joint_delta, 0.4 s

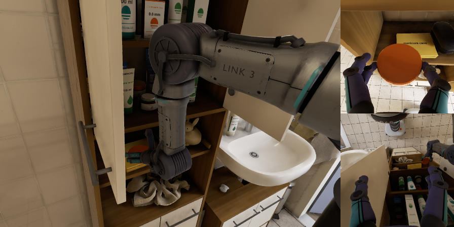R joints 168 -13 40 47 3 -115 -47, 225 14 1664, 0 1 -100, 0 100 1, 83, tips 0 -50 96, 8 49 97, -8 49 97. L joints 97 19 -1 103 -14 64 81, 392 270 1182, 84 6 -54, 1 -100 -10, 67, tips 0 40 95, 8 -43 97, -8 -33 98. Torso joints 715. Camera -16 444 1567, 74 -47 -49, -49 -87 9

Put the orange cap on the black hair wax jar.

L603504483620494519483485t500492501i500500500m500513500
